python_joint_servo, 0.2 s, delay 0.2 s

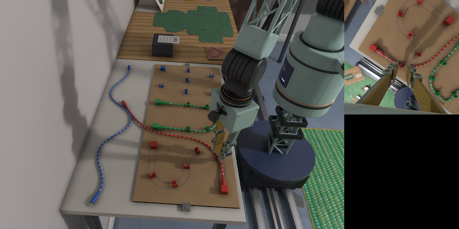R joints -48 45 112 0 22 20, 506 535 51, 0 0 -100, 48 -88 0, 26. Torso joints 162. Camera 677 1102 757, 0 -72 -70, -100 -4 4
arm.servo_j([-0.845, 0.793, 1.956, -0.007, 0.392, 0.356])
arm.gripper.move(0.026)
torso.move(0.162)

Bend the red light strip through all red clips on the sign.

arm.servo_j([-0.804, 0.789, 1.957, -0.009, 0.396, 0.507])
arm.gripper.move(0.023)
